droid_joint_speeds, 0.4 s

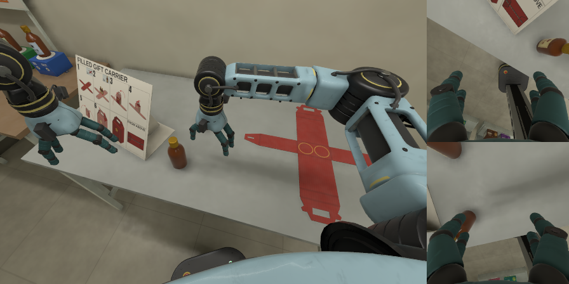R joints 89 35 -88 104 -91 91 24, 450 -100 966, 0 0 -100, -71 -71 0, 105, tips 19 -61 131, 19 61 131, -19 61 131, -19 -61 131. L joints 95 57 -81 110 -83 101 -36, 442 229 1048, 0 0 -100, 0 -100 0, 112, tips 19 66 131, 19 -66 131, -19 -66 131, -19 66 131. Torso joints 699. Base. Camera 126 -20 1391, 59 -16 -79, -25 -97 0

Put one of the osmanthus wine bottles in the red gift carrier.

[0.09, -0.80, 0.04, -0.87, 0.03, 0.07, -0.07, 0.19, 0.000, 0.020, 0.003, 0.000, -0.033, 0.006, 0.000, -0.033, 0.006, 0.000, 0.033, 0.006, 0.00, 0.00, 0.00, 0.00, 0.00, 0.00, 0.00, 0.00, 0.000, 0.000, 0.000, 0.000, 0.000, 0.000, 0.000, 0.000, 0.000, 0.000, 0.000, 0.000, 0.000, 0.000, 0.000, 0.000]
